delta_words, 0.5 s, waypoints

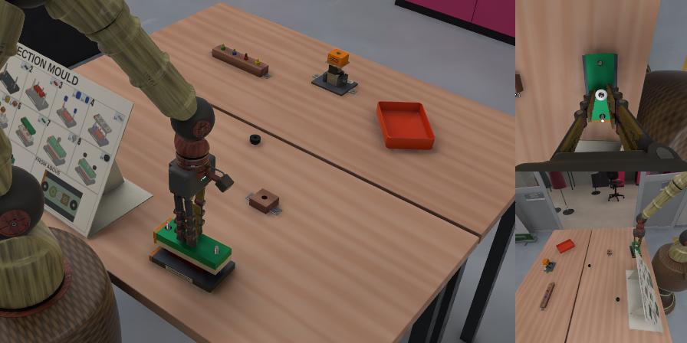R -82 1003 1104, 0 100 -1, -55 -1 -84, 24. Base. Camera 1100, 3 61 80, 100 -5 0

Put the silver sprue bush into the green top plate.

R down 8 tipaway 0 close 24
